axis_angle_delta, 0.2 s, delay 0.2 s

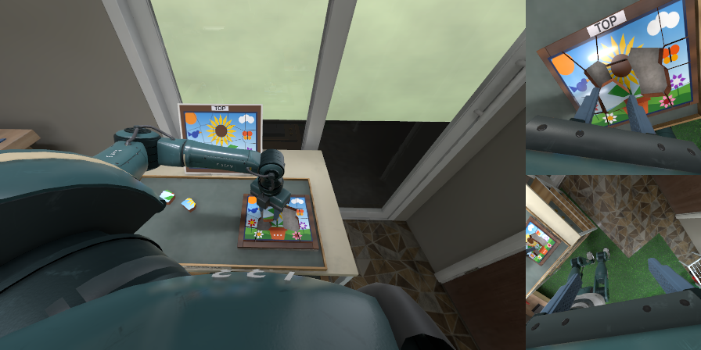R 362 -316 1281, 0 0 -100, 0 -100 0, 110. L 397 205 846, 0 1 -100, -7 -100 -1, 45. Base. Head 32 46. Camera 98 43 1369, 59 37 -72, 53 -85 0

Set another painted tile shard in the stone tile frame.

right position: 0.0 0.0 0.0
left position: -2.8 0.2 -0.5; rotation: -0.03 0.01 -1.00 6.1; gripper: 3.5
base: 0.0 0.0 0.0
head: -0.1 -0.1
